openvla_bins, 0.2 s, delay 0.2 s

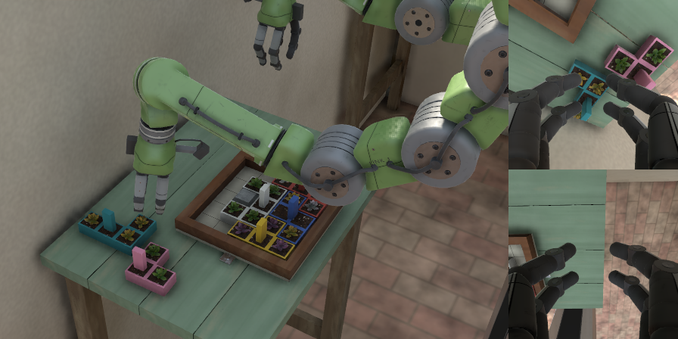R 48 -245 1555, -2 76 65, 50 -56 67, 36, tips 19 -26 147, 18 26 146, -18 26 147, -18 -26 146. L -186 52 1300, -16 75 64, 1 65 -76, 26, tips 18 21 147, 18 -21 146, -18 -21 146, -18 20 147. Base. Camera 1005, 3 -76 -65

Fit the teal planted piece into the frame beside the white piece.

128 128 128 128 128 128 72 128 128 128 128 128 128 128 128 128 128 128 128 103 128 133 129 149 152 53 128 128 128 128 128 128 128 128 128 128 128 128 128 128 128
